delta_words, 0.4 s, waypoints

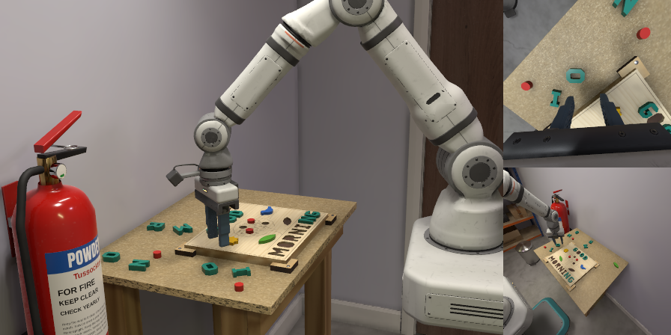R -86 515 1228, 0 100 1, -50 -1 87, 42. Base. Camera 579, -1 29 96, 100 3 0

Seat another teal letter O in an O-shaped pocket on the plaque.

R left 17 down 18 near 33 tipnear 1 cw 6 B500500500
